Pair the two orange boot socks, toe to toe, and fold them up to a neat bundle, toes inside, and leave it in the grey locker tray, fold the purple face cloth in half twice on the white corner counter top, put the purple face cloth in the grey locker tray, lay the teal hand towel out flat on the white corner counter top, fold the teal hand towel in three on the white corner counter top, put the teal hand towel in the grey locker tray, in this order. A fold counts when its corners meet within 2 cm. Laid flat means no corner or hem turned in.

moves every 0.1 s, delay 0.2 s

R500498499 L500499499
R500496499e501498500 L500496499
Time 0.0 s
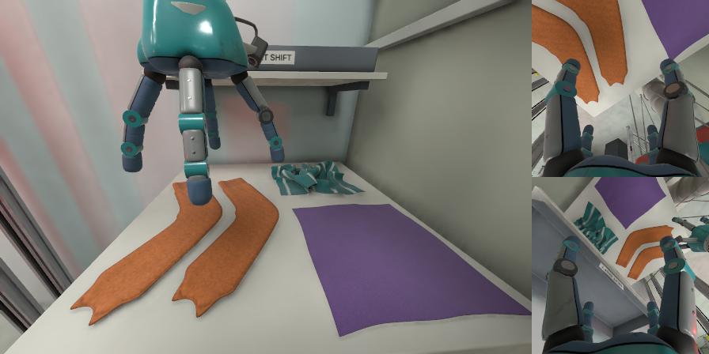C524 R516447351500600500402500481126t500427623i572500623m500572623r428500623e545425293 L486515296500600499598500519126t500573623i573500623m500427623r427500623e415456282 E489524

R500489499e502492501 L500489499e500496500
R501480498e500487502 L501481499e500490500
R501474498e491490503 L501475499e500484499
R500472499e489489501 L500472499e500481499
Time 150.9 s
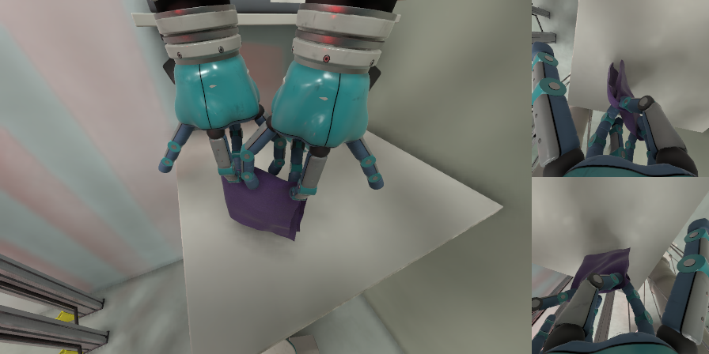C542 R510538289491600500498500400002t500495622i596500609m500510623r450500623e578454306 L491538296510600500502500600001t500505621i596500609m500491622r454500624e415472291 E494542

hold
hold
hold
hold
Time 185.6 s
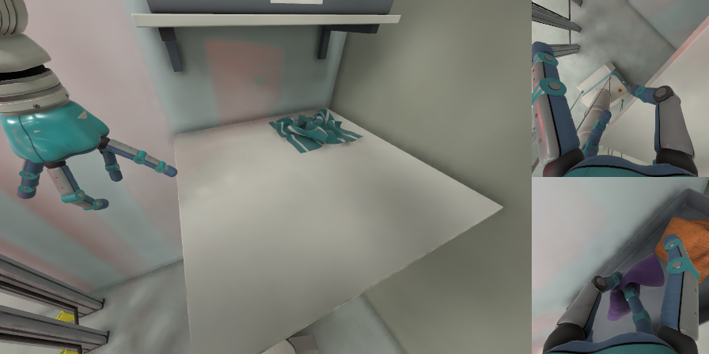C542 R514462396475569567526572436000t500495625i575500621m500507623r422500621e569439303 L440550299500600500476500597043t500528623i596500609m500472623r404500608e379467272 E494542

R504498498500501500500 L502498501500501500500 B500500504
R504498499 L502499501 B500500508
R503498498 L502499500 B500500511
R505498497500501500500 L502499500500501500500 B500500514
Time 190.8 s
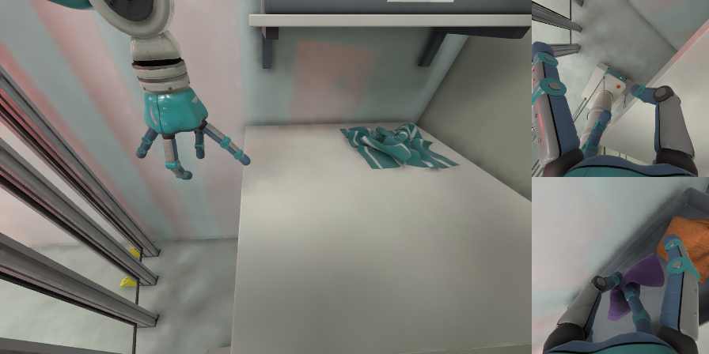C542 R571462380499571571502571429000t500495625i575500621m500507623r422500621e615433284 L468550314500600500511500599043t500528623i596500609m500472623r404500608e405471288 E494542

R501501503479500501500
R501501502480500501500
R501501501481500500500
R500500501486500500500
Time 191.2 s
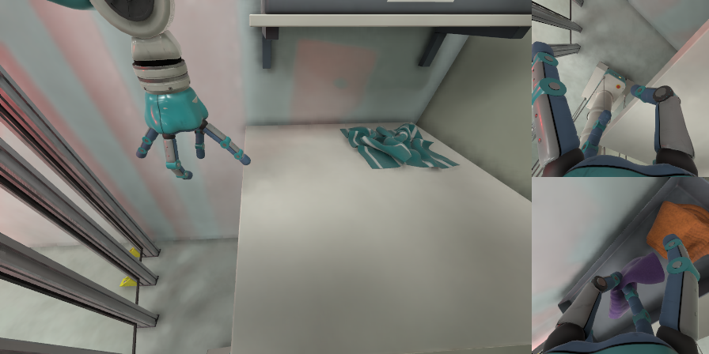C542 R572463382499589546501546411000t500495625i575500621m500507624r422500621e604433292 L468550315500600500511500599043t500528623i596500609m500472623r404500608e405471288 E494542

R500499500
R502498498499500500500
R502498498
hold
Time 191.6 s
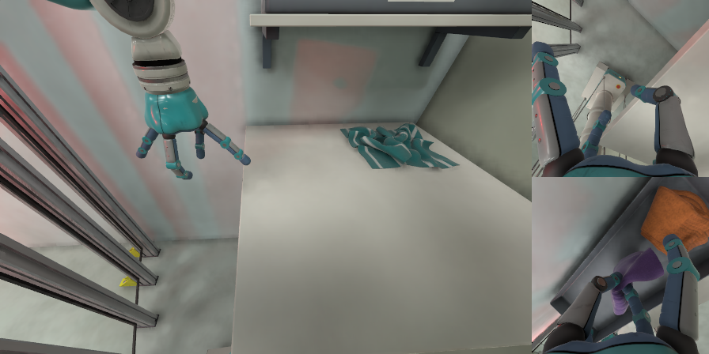C543 R572464382498595531502531405000t500495625i575500621m500508624r422500621e590434298 L468550314500600500511500599043t500528623i596500609m500472623r404500608e406471288 E494542

hold
hold
hold
hold
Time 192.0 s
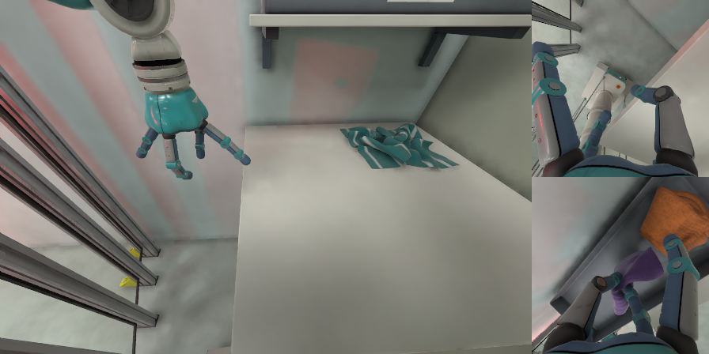C543 R572464382498595531502531405000t500495625i575500621m500508624r422500621e590434298 L468550315500600500511500599043t500528623i596500609m500472623r404500608e406471288 E494542

hold
hold
R500498499
hold
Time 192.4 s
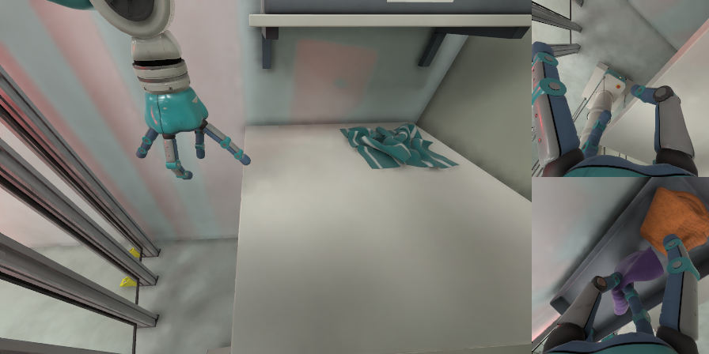C542 R572464382498595531502531405000t500495625i575500621m500508624r422500621e590434298 L468550315500600500511500599043t500528623i596500609m500472623r404500608e406471288 E494542

hold
hold
hold
hold
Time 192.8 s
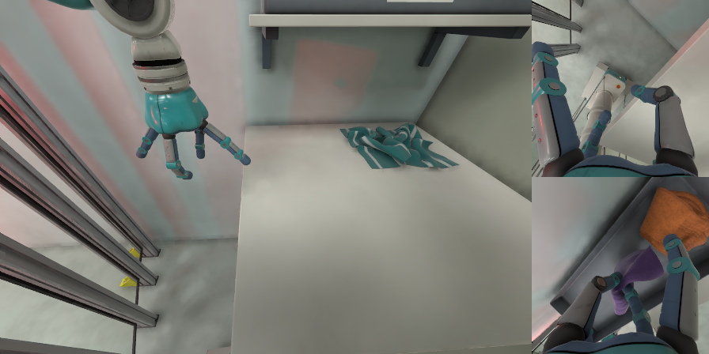C542 R572464382498595531502531405000t500495625i575500621m500508624r422500621e590434298 L468550315500600500511500599043t500528623i596500609m500472623r404500608e406471288 E494542

hold
hold
hold
hold
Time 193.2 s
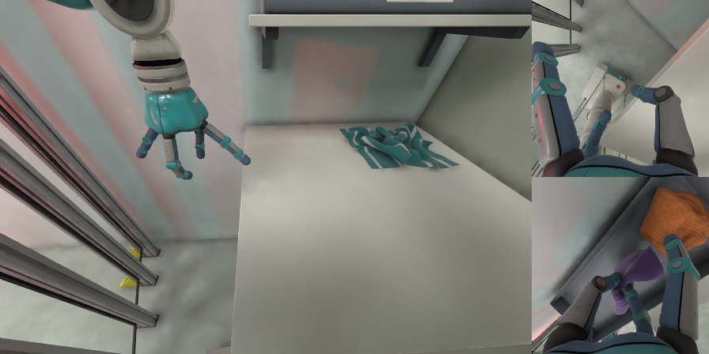C542 R572464382498595531502531405000t500495625i575500621m500508624r422500621e590434298 L468550315500600500511500599043t500528623i596500609m500472623r404500608e406471288 E494542

hold
hold
hold
hold
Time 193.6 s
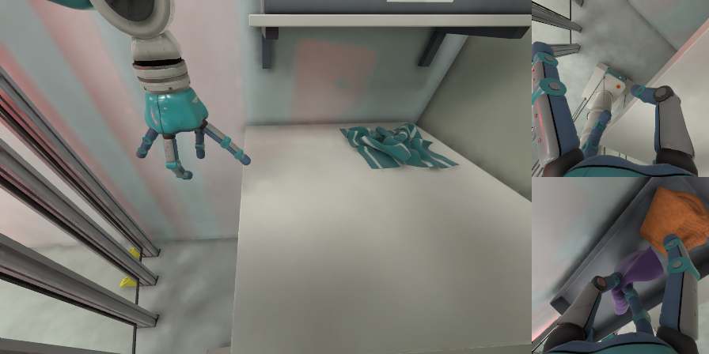C542 R572464382498595531502531405000t500495625i575500621m500508624r422500621e590434298 L468550315500600500511500599043t500528623i596500609m500472623r404500608e406471288 E494542

hold
hold
R493498497500488494500
R487498496501477487500
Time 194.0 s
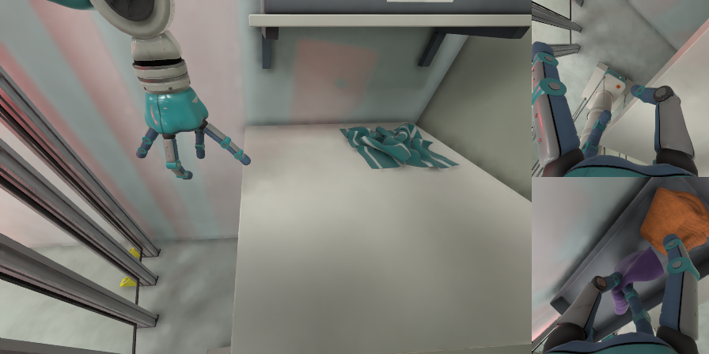C542 R572464382498595531502531405000t500495625i575500621m500508624r422500621e590434298 L468550315500600500511500599043t500528623i596500609m500472623r404500608e406471288 E494542

R483498496501473484500
R484498496501472484500
R484498496501472484500
R484497496501473485500
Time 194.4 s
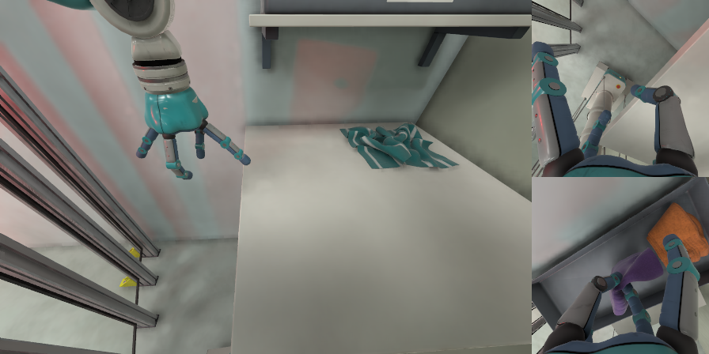C542 R567464381506594532537528411000t500495625i575500621m500507624r422500621e588433298 L468550315500600500511500599043t500528623i596500609m500472623r404500608e406471288 E494542

R484498495500473485500
R484498495500472484500
R484498495501472484500
R484498496501473485500
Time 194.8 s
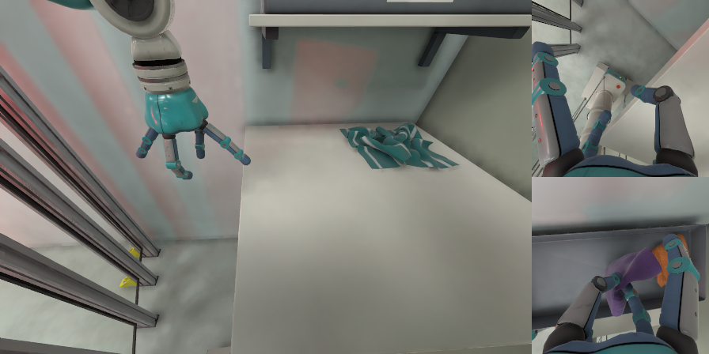C542 R560464380513592537574516435000t500495625i575500621m500507624r422500621e587432298 L468550315500600500511500599043t500528623i596500609m500472623r404500608e406471288 E494542

R485498496501473485500
R485498495501473484500
R485498495501472484500
R486498496500474486500
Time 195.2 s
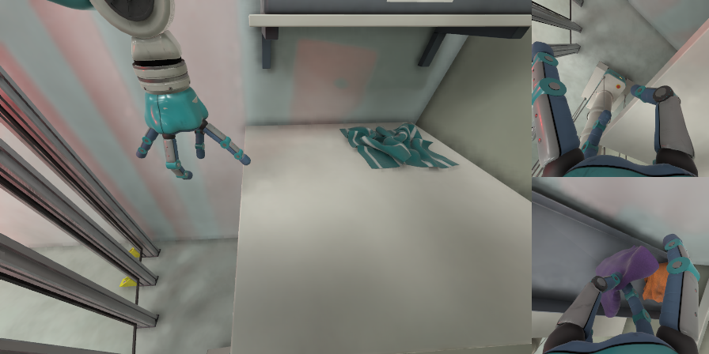C542 R553463378517587545596496471000t500495625i575500621m500507624r422500621e586430297 L468550315500600500511500599043t500528623i596500609m500472623r404500608e406471288 E494542

R491498497500484491500
hold
hold
hold
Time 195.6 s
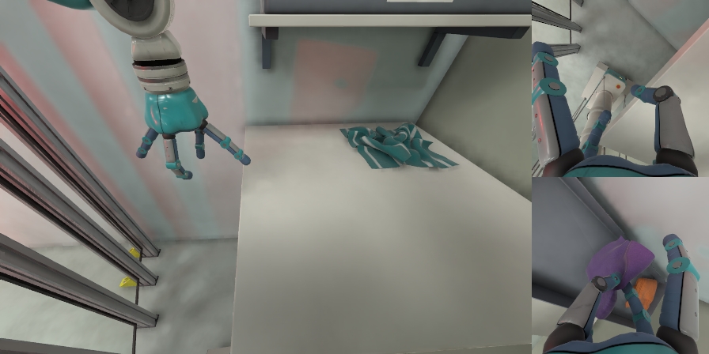C542 R548463377518584551598479500000t500495625i575500621m500507624r422500621e587429297 L468550315500600500511500599043t500528623i596500609m500472623r404500608e406471288 E494542

hold
hold
hold
hold
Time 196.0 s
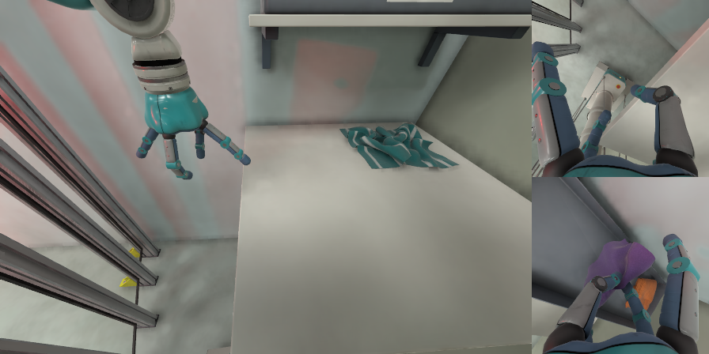C542 R548463377518584551598479500000t500495625i575500621m500507624r422500621e587429296 L468550315500600500511500599043t500528623i596500609m500472623r404500608e406471288 E494542

hold
hold
hold
hold
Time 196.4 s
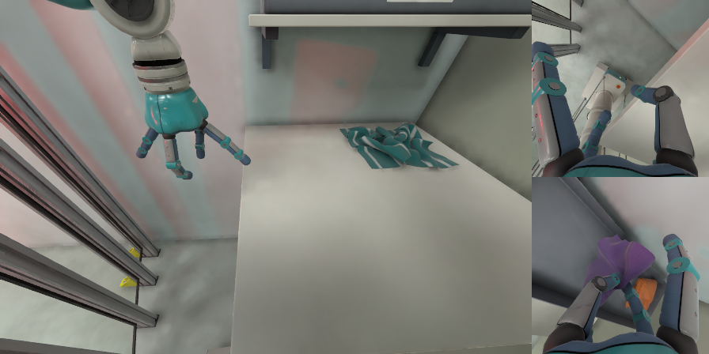C542 R548463377518584551598479500000t500495625i575500621m500507624r422500621e587429296 L468550315500600500511500599043t500528623i596500609m500472623r404500608e406471288 E494542

hold
hold
hold
hold
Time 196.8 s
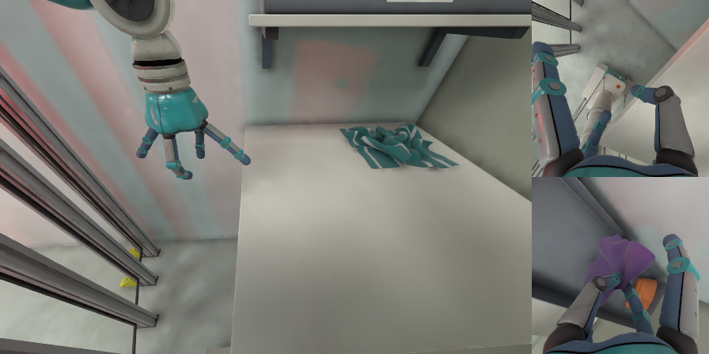C542 R548463377518584551598479500000t500495625i575500621m500507624r422500621e587429296 L468550315500600500511500599043t500528623i596500609m500472623r404500608e406471288 E494542

hold
hold
hold
hold
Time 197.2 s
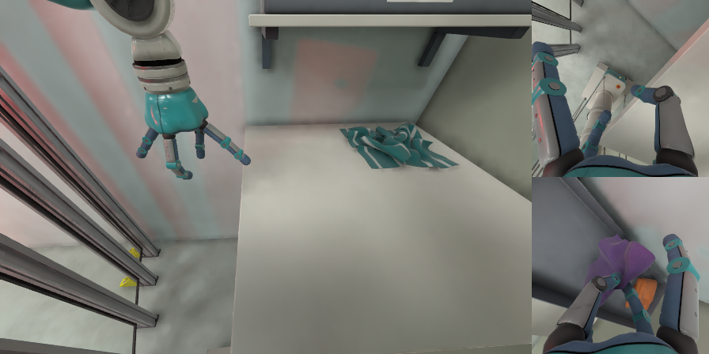C542 R548463377518584551598479500000t500495625i575500621m500507624r422500621e587429296 L468550315500600500511500599043t500528623i596500609m500472623r404500608e406471288 E494542

hold
hold
hold
hold
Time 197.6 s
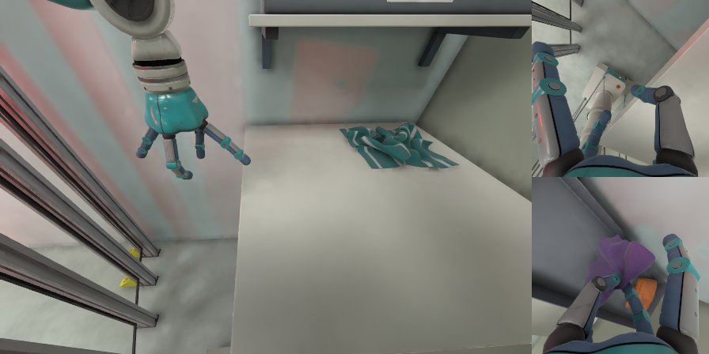C542 R548463377518584551598479500000t500495625i575500621m500507624r422500621e587429296 L468550315500600500511500599043t500528623i596500609m500472623r404500608e406471288 E494542

hold
hold
hold
hold
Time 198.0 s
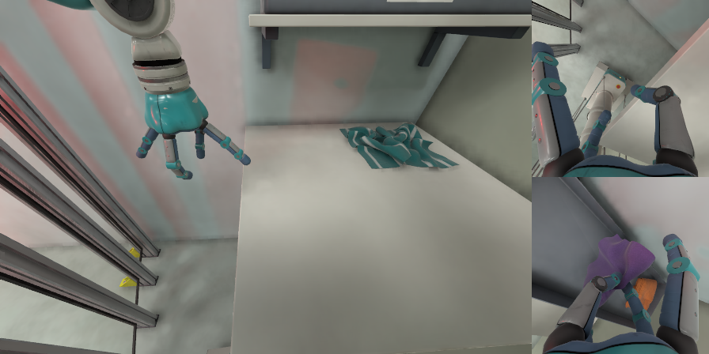C542 R548463377518584551598479500000t500495625i575500621m500507624r422500621e587429296 L468550315500600500511500599043t500528623i596500609m500472623r404500608e406471288 E494542

hold
hold
hold
hold
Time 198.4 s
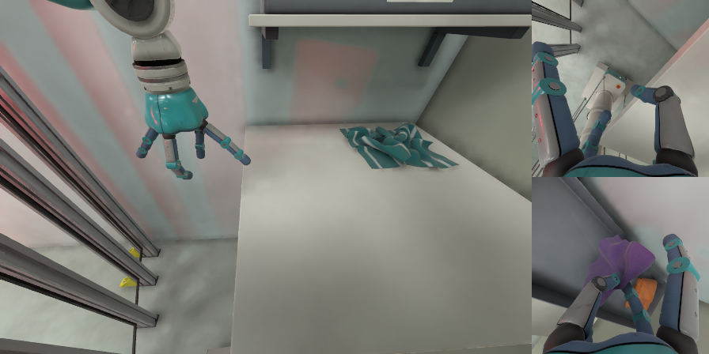C542 R548463377518584551598479500000t500495625i575500621m500507624r422500621e587429296 L468550315500600500511500599043t500528623i596500609m500472623r404500608e406471288 E494542

hold
hold
R490500498496499503500
R480502497492499506500
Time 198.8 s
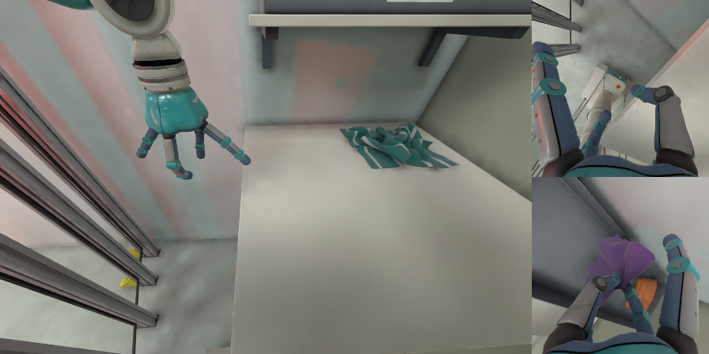C542 R548463377518584551598479500000t500495625i575500621m500507624r422500621e587429296 L468550315500600500511500599043t500528623i596500609m500472623r404500608e406471288 E494542

R474504497491499507500
R475504497491499508500
R476504497491498508500
R478503497492498507500
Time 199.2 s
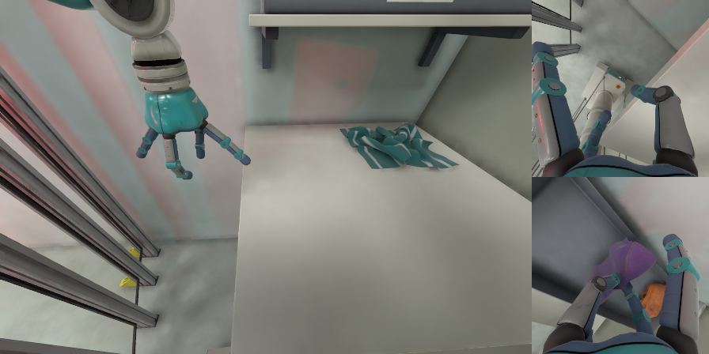C542 R540465377510590542599488503000t500495625i575500621m500507623r422500621e581431298 L468550315500600500511500599043t500528623i596500609m500472623r404500608e406471288 E494542

R485501498495499504500
R494499498498500502500
hold
hold
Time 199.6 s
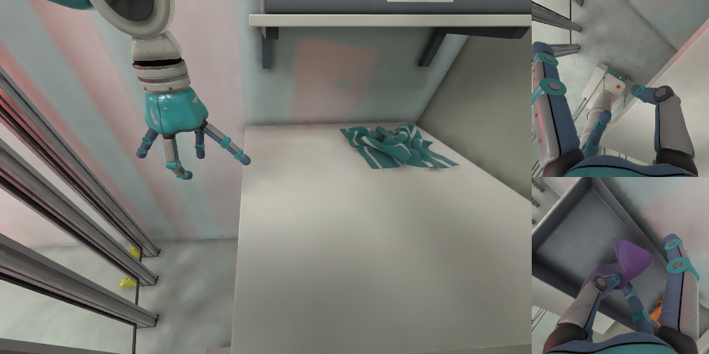C542 R532467376502594533600496506000t500495625i575500621m500507623r422500621e572434300 L468550315500600500511500599043t500528623i596500609m500472623r404500608e406471288 E494542

hold
hold
hold
R501498499
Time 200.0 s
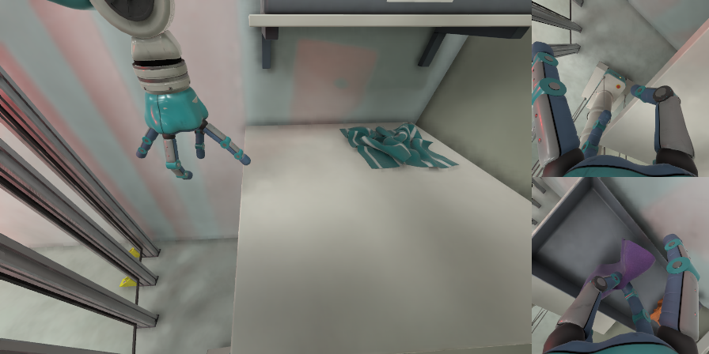C542 R532467376501595533600497505000t500495625i575500621m500507623r422500621e572434301 L468550315500600500511500599043t500528623i596500609m500472623r404500608e406471288 E494542

hold
hold
hold
hold
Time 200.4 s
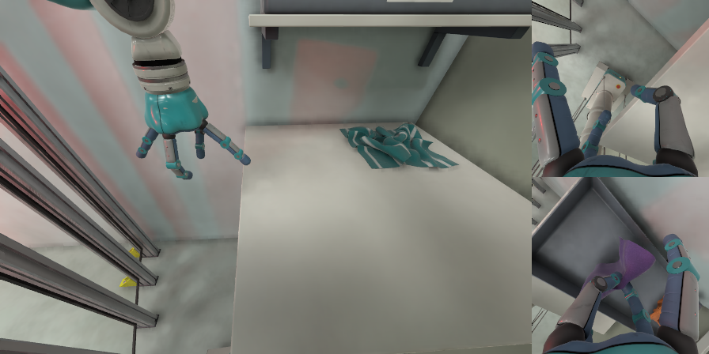C542 R532466376501594533600497505000t500495625i575500621m500507623r422500621e572434301 L468550315500600500511500599043t500528623i596500609m500472623r404500608e406471288 E494542

hold
hold
hold
hold
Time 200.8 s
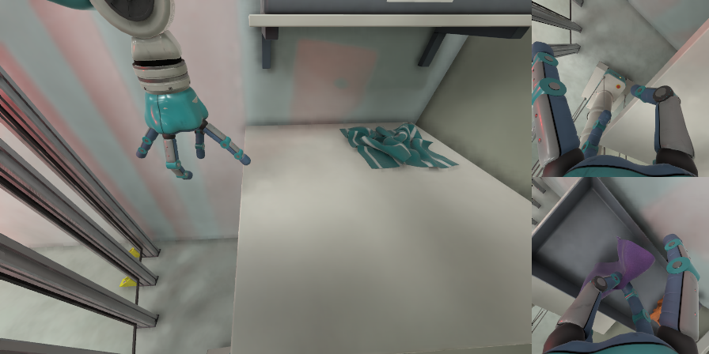C542 R532466376501594533600497505000t500495625i575500621m500507623r422500621e572434301 L468550315500600500511500599043t500528623i596500609m500472623r404500608e406471288 E494542

hold
hold
hold
hold
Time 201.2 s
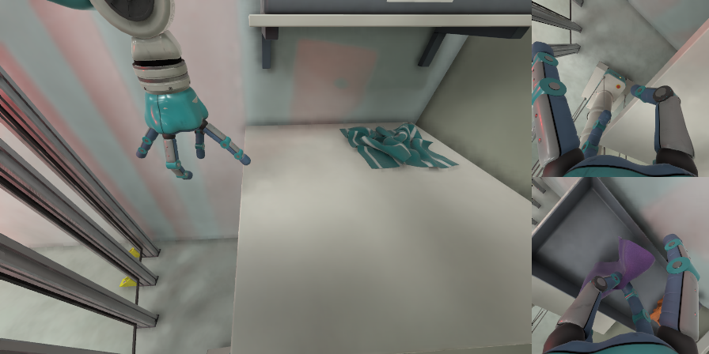C542 R532466376501594533600497505000t500495625i575500621m500507623r422500621e572434301 L468550315500600500511500599043t500528623i596500609m500472623r404500608e406471288 E494542

hold
hold
hold
hold
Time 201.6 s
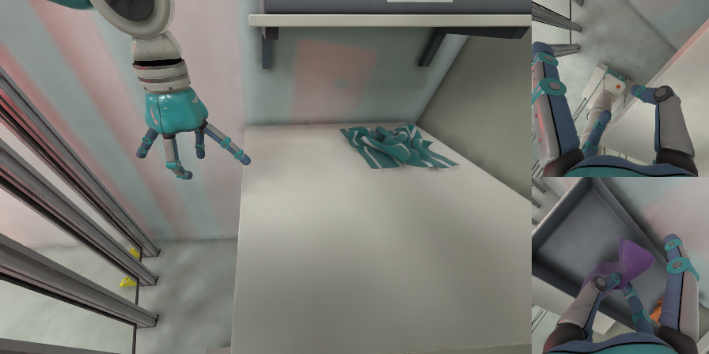C542 R532466376501594533600497505000t500495625i575500621m500507623r422500621e572434301 L468550315500600500511500599043t500528623i596500609m500472623r404500608e406471288 E494542

hold
hold
R513506500498500501500
R526513501496500502500
R532515501496500503500
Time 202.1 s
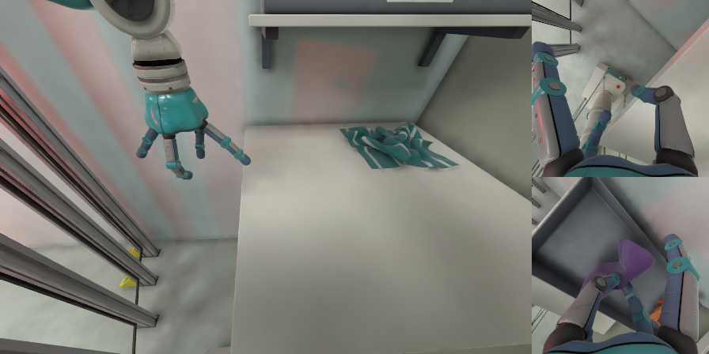C542 R532467376501595533600497505000t500495625i575500621m500507623r422500621e572434301 L468550315500600500511500599043t500528623i596500609m500472623r404500608e406471288 E494542

R531514501496499503500
R531513500497499503500
R532512500498499503500
R533512501498499503500
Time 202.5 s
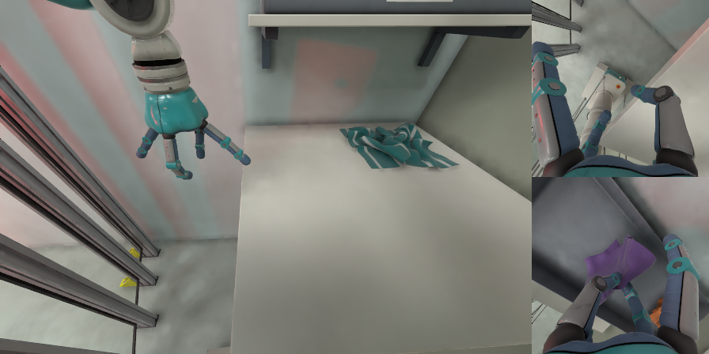C542 R545474377497596527600501506000t500495625i575500621m500507623r422500621e581437301 L468550315500600500511500599043t500528623i596500609m500472623r404500608e406471288 E494542

R532512501497500504500
R530512501498500504500
R529513500499499504500
R528514500499499504500
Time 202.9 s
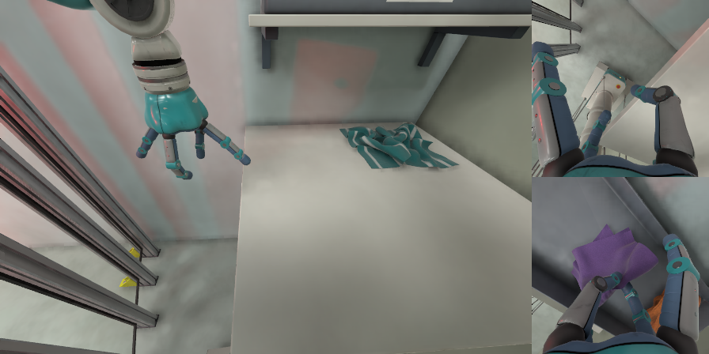C542 R559480378492597523600507506000t500495625i575500621m500507623r422500621e592441300 L468550315500600500511500599043t500528623i596500609m500472623r404500608e406471288 E494542

R527513500498500504500
R525513500498500503500
R523512500498499502500
R521512500498499502500
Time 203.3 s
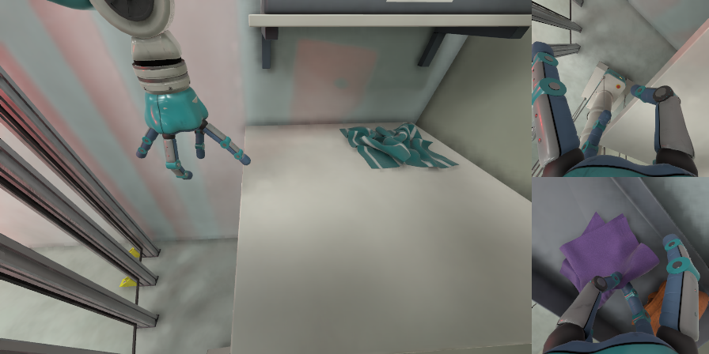C542 R571486378486597521599513507000t500495625i575500621m500507623r422500621e600446299 L468550315500600500511500599043t500528623i596500609m500472623r404500608e406471288 E494542

R520511500498500502500
R513507500
hold
hold
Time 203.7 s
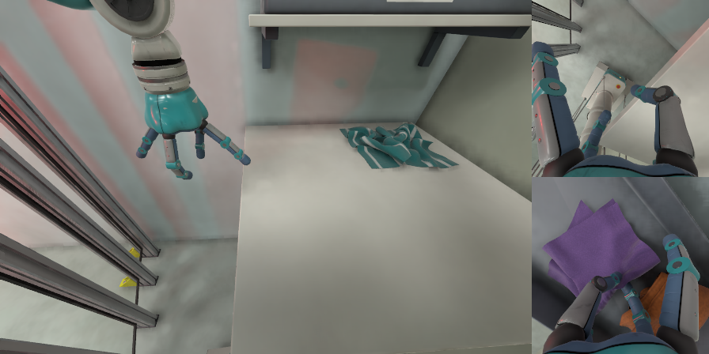C542 R580492379483597518599516507000t500495625i575500621m500507623r422500621e603449298 L468550315500600500511500599043t500528623i596500609m500472623r404500608e406471288 E494542

hold
hold
hold
R499498499
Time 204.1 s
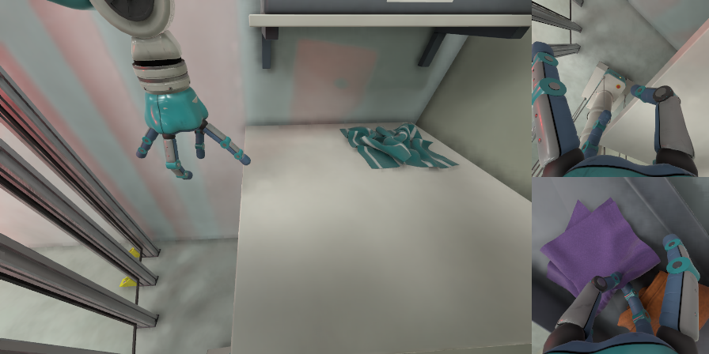C542 R580492379483597518599516507000t500495625i575500621m500507623r422500621e603450298 L468550315500600500511500599043t500528623i596500609m500472623r404500608e406471288 E494542

hold
hold
hold
Rt500507493m500491493
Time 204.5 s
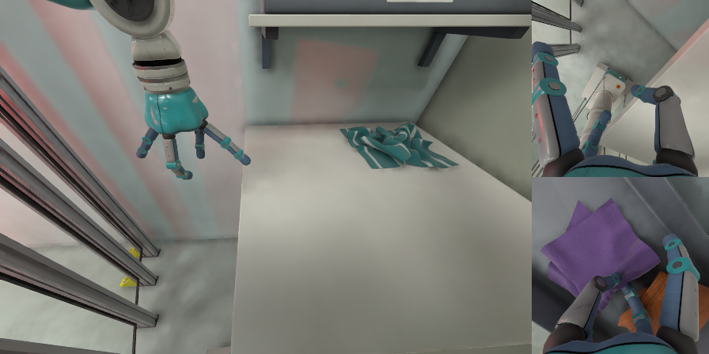C542 R580492379483597518599516507000t500495625i575500621m500507623r422500621e603450298 L468550315500600500511500599043t500528623i596500609m500472623r404500608e406471288 E494542

Rt500491499m500507500
Rt500491499
Rt500491499m500507500
Rt500489499m500507500
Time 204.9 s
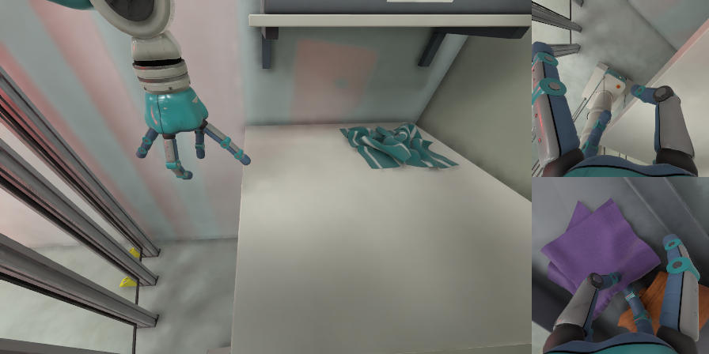C542 R580492379483597518599516507005t500491623i575500621m500509622r422500621e603450298 L468550315500600500511500599043t500528623i596500609m500472623r404500608e406471288 E494542

Rt500487500m500507500
Rt500488501m500508500
Rm500509500
Rt500497500m500509501
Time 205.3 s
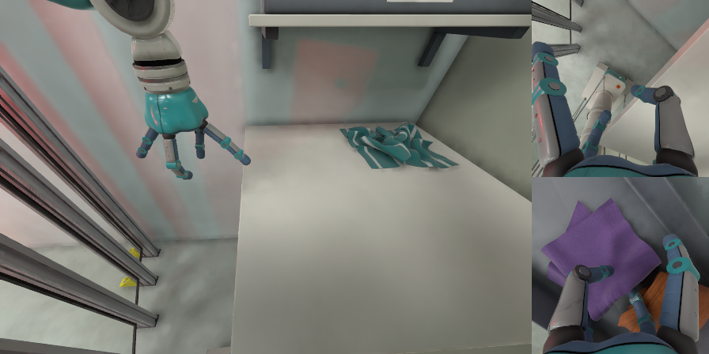C542 R580492379483597518599516507028t500477623i575500621m500517623r422500621e603450298 L468550315500600500511500599043t500528623i596500609m500472623r404500608e406471288 E494542

Rm500507501
hold
hold
hold
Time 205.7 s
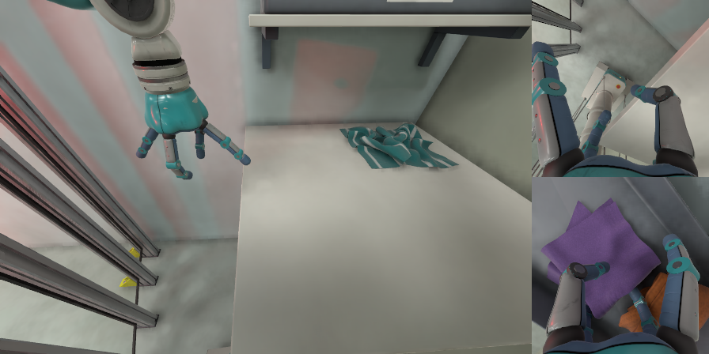C542 R580492379483597518599516507041t500472623i575500621m500526623r422500621e603450298 L468550315500600500511500599043t500528623i596500609m500472623r404500608e406471288 E494542

Rm500501500
hold
hold
R500486498502501498500t500495500i518500490m500506500r482500487
